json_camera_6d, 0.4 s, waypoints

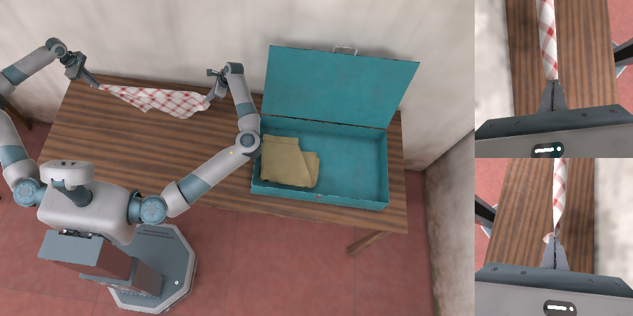R -136 -288 1718, -47 29 83, 18 -89 42, 2. L -686 -358 1747, 33 43 84, -10 90 -42, 4. Base. Camera 2601, 1 -42 -91
{"right": {"position": [-0.136, -0.288, 1.718], "rotation": [-0.865, -0.342, -0.367, 0.177, -0.892, 0.416], "gripper": 0.002}, "left": {"position": [-0.686, -0.358, 1.747], "rotation": [0.939, -0.053, -0.339, -0.101, 0.901, -0.422], "gripper": 0.004}, "base": [0.000, 0.000, 0.000]}

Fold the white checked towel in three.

{"right": {"position": [-0.137, -0.274, 1.749], "rotation": [-0.865, -0.342, -0.367, 0.177, -0.892, 0.416], "gripper": 0.001}, "left": {"position": [-0.687, -0.344, 1.779], "rotation": [0.940, -0.053, -0.337, -0.101, 0.900, -0.423], "gripper": 0.006}, "base": [0.000, 0.000, 0.000]}
